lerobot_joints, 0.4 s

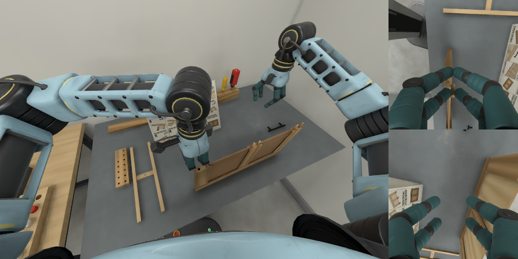R joints 82 53 -63 80 -99 109 -6, 534 -346 319, 0 0 -100, -86 -51 0, 36, tips 18 -26 132, 19 26 131, -19 26 131, -19 -26 131. L joints 98 15 -81 117 -79 96 120, 303 -23 317, 1 -1 -100, 96 30 1, 0, tips 18 6 130, 19 -7 130, -19 -10 131, -19 10 131. Torso joints 771. Base. Camera 130 -10 665, 62 -6 -78, -10 -99 0
{"right_j1.pos": 82.2, "right_j2.pos": 52.5, "right_j3.pos": -63.3, "right_j4.pos": 79.6, "right_j5.pos": -99.0, "right_j6.pos": 109.1, "right_j7.pos": -6.2, "right_grip.pos": 32, "right_thumb_x.pos": 18.4, "right_thumb_y.pos": -26.1, "right_thumb_z.pos": 131.5, "right_index_x.pos": 18.6, "right_index_y.pos": 26.1, "right_index_z.pos": 131.2, "right_middle_x.pos": -18.6, "right_middle_y.pos": 26.2, "right_middle_z.pos": 131.4, "right_ring_x.pos": -18.6, "right_ring_y.pos": -26.3, "right_ring_z.pos": 131.5, "left_j1.pos": 98.0, "left_j2.pos": 15.1, "left_j3.pos": -81.3, "left_j4.pos": 117.1, "left_j5.pos": -79.0, "left_j6.pos": 95.7, "left_j7.pos": 120.3, "left_grip.pos": 0, "left_thumb_x.pos": 18.3, "left_thumb_y.pos": 6.2, "left_thumb_z.pos": 130.1, "left_index_x.pos": 18.6, "left_index_y.pos": -6.9, "left_index_z.pos": 130.4, "left_middle_x.pos": -18.6, "left_middle_y.pos": -10.2, "left_middle_z.pos": 131.1, "left_ring_x.pos": -18.6, "left_ring_y.pos": 9.7, "left_ring_z.pos": 131.1, "t1.pos": 770.5, "forward.pos": 0.0, "left.pos": 0.0, "turn_left.pos": 0.0}

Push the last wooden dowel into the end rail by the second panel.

{"right_j1.pos": 82.2, "right_j2.pos": 52.5, "right_j3.pos": -63.3, "right_j4.pos": 79.6, "right_j5.pos": -99.0, "right_j6.pos": 109.1, "right_j7.pos": -6.2, "right_grip.pos": 32, "right_thumb_x.pos": 18.4, "right_thumb_y.pos": -26.0, "right_thumb_z.pos": 131.5, "right_index_x.pos": 18.6, "right_index_y.pos": 26.1, "right_index_z.pos": 131.2, "right_middle_x.pos": -18.6, "right_middle_y.pos": 26.2, "right_middle_z.pos": 131.4, "right_ring_x.pos": -18.6, "right_ring_y.pos": -26.2, "right_ring_z.pos": 131.4, "left_j1.pos": 94.7, "left_j2.pos": 15.4, "left_j3.pos": -86.0, "left_j4.pos": 121.2, "left_j5.pos": -84.7, "left_j6.pos": 91.5, "left_j7.pos": 123.2, "left_grip.pos": 0, "left_thumb_x.pos": 18.3, "left_thumb_y.pos": 3.8, "left_thumb_z.pos": 128.8, "left_index_x.pos": 18.6, "left_index_y.pos": -3.5, "left_index_z.pos": 128.7, "left_middle_x.pos": -18.6, "left_middle_y.pos": -4.1, "left_middle_z.pos": 128.6, "left_ring_x.pos": -18.6, "left_ring_y.pos": 3.7, "left_ring_z.pos": 128.6, "t1.pos": 770.6, "forward.pos": 0.0, "left.pos": -0.2, "turn_left.pos": 0.0}
